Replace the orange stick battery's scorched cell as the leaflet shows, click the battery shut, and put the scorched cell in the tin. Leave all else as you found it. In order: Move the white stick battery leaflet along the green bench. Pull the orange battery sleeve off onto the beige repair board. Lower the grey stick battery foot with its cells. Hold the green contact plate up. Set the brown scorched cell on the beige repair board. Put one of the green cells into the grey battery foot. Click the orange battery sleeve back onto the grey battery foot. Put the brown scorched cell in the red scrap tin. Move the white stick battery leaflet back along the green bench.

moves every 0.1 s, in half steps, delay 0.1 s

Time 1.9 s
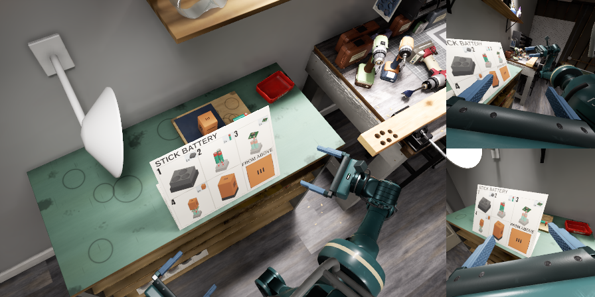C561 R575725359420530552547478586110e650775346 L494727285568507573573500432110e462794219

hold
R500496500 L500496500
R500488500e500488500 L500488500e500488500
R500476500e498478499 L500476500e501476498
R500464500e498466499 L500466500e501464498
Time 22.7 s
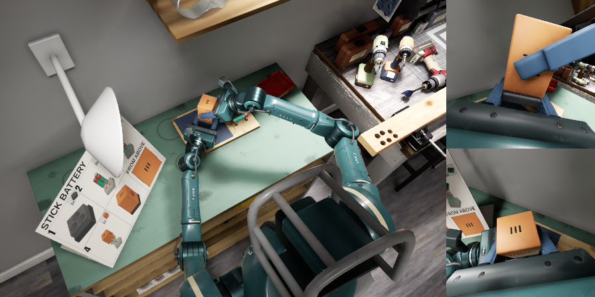C561 R494744422428564526533499595055e604725386 L501755428531500595595499469053e487766301

R500436500
R501426498
R499428497
R499444497
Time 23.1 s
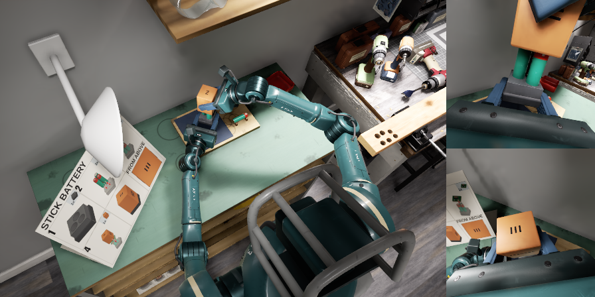C561 R494733422428564526534499594055e603719388 L501756428530500595595500470053e488766301

R500470500
R501490503
hold
hold
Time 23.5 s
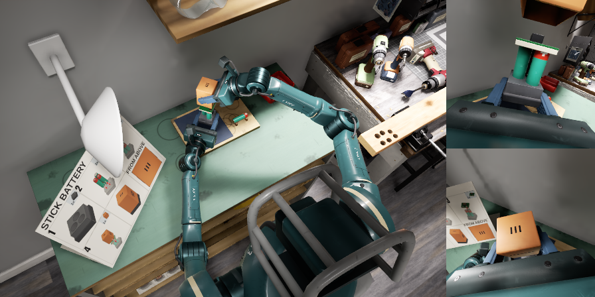C561 R494723422428564526534500594055e601715388 L501756428530500595595500470053e488766301

hold
R513502524500506500500
R527506550500514500500
R540520571500522500500
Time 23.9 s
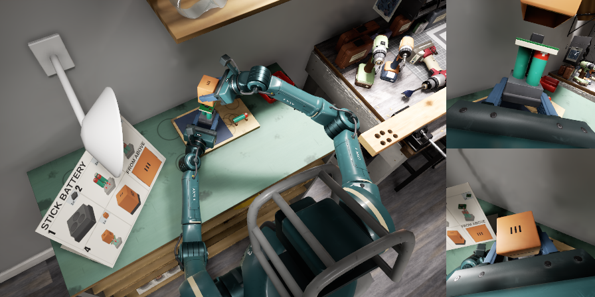C561 R496723425429564528537500593055e601715388 L501756428530500595595500470053e488766301

R545538583500526500500
R542562577502526501500
R536584565502524501500
R532598559500524500500
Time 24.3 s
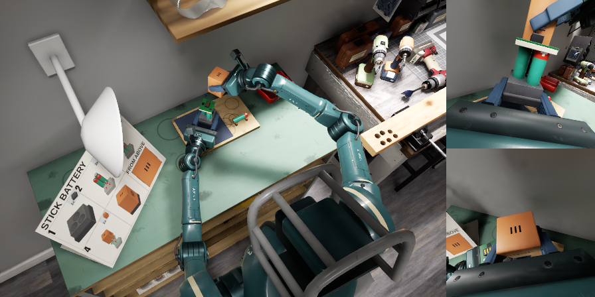C561 R505734442435564541553499585055e605718388 L501756428530500595595500470053e488766301

R531600556500524500500
R530596554500522500500
R530594554500522500500e493528492
R525588545502520501500
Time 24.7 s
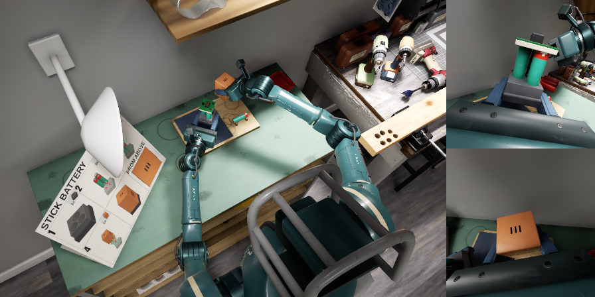C561 R512756455443564552567500574055e606727385 L501756428530500595595500470053e488766301

R520576533502514501500
R511560518500508500500
R504546506
R500532500
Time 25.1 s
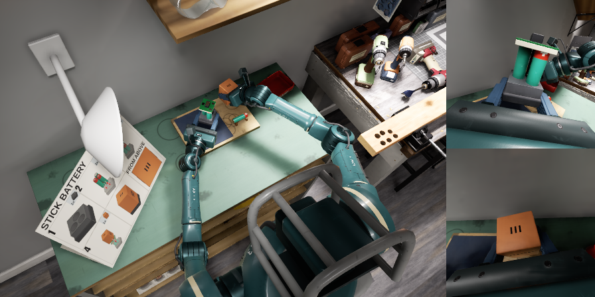C561 R515772461448564557574500568055e603732384 L501756428530500595595500470053e488766301

R500520500
R501512498
hold
hold
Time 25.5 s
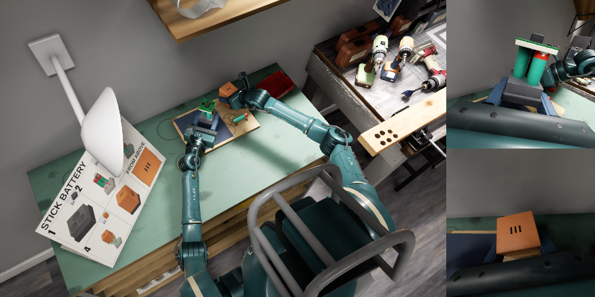C561 R515776461448564557574500567055e602734383 L501756428530500595595500470053e488766301

hold
R500502500501500498519
hold
hold
hold
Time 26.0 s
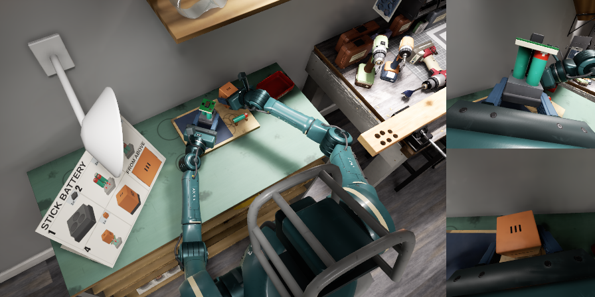C561 R516776461449564557574499567070e602734383 L501756428530500595595500470053e488766301

hold
hold
R505488494500500500510
R515470483
R525452470
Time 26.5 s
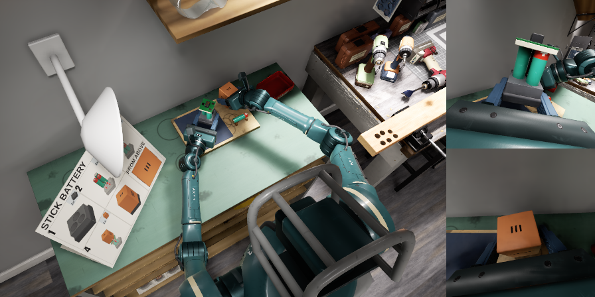C561 R516775460449564557574499567075e603734383 L501756428530500595595500470053e488766301

R531438462497500501500
R528434449497496501500
R517436435500488500500
R504442420500478500500
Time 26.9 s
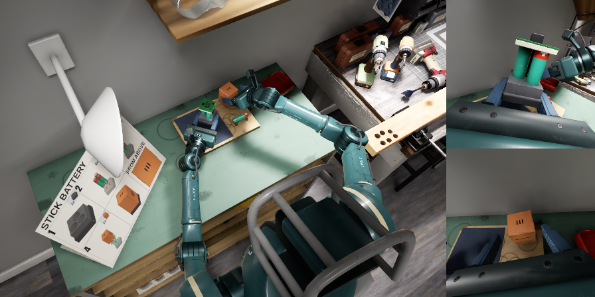C561 R522763452448564556573500568084e615730382 L501756428530500595595500470053e488766301

R490446407498470499500
R483450399498466499500e535472496
R479452398500464500500
R469460411500466500500
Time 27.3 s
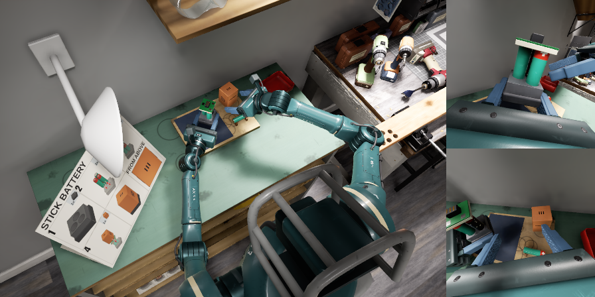C561 R521750432438564545558500581084e625725381 L501756428530500595595500470053e488766301

R450476437498468499500
R437488464498474499500
R441500486498482499500
R459504494500488500500
